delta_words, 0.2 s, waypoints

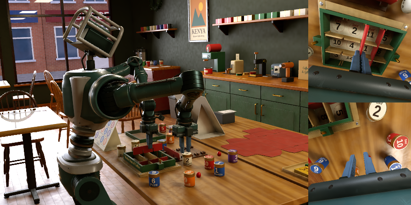R 122 505 1540, -1 100 1, 89 1 45, 22. L -45 525 1688, -1 100 -1, 45 0 -89, 3. Base. Camera 621, -1 18 98, 100 4 0

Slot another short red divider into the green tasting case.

R up 1 tipaway 0 L down 6 tipaway 0 close 2 B499500500
